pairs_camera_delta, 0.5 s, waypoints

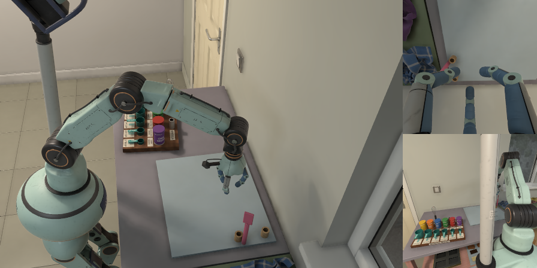R 98 178 1457, -4 74 67, 34 -62 70, 42, tips 0 -29 146, 25 14 146, -25 15 146. Base. Camera 1344, 4 -74 -67

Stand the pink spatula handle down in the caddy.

position x=+66 y=+72 z=-58 rotation rx=-0.3 ry=+2.2 rz=+1.5 grip=+1 thumb thumb_x=+0 thumb_y=+0 thumb_z=+0 index index_x=+0 index_y=+0 index_z=+0 middle middle_x=+0 middle_y=+0 middle_z=+0 | base forward=+0 left=+0 turn_left=+0.0
